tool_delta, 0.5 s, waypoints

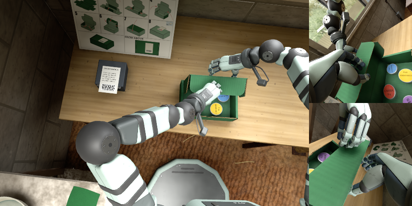R 261 853 304, -2 99 -10, -99 -1 16, 70, tips 12 -2 104, 18 80 105, 4 80 105, -10 81 102. L 215 839 222, 25 94 23, -71 34 -61, 20, tips 12 -23 105, 18 -56 105, 4 -56 106, -11 -56 102. Base. Camera 1040, 1 97 22, 100 -1 0

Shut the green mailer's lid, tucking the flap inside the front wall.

R519497525500495500499t501501500i500500500m500500500r500500500 L522530518500500500501t499501501i500500500m500500500r500500499 B500500500
